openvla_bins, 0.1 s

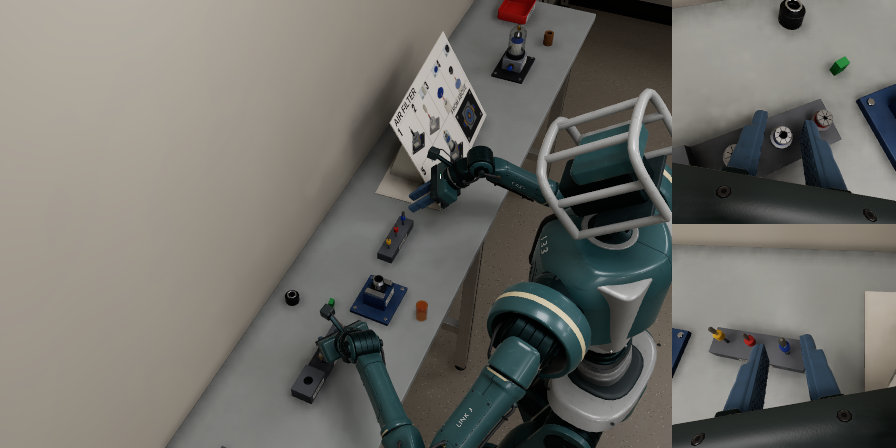R 198 -57 2002, -70 44 57, 8 -74 67, 30. L -12 258 1807, -32 5 95, 87 -39 31, 31. Base. Camera 1549, -5 -68 -74

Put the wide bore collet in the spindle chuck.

128 128 128 128 128 128 70 128 128 128 128 128 128 73 128 128 128
